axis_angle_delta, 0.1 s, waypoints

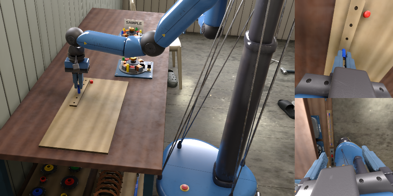R 178 -493 108, 0 0 -100, -94 -33 0, 94. L 611 194 60, 0 0 -100, -98 -19 0, 11. Base. Camera 110 1288 783, 14 -82 -55, -98 -21 5

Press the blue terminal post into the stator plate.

right position: 0.0 0.0 0.0; rotation: -0.03 0.01 1.00 0.5
left position: -0.8 -1.2 2.0; rotation: -0.96 -0.12 0.27 0.3; gripper: 0.0
base: 0.0 0.0 0.0
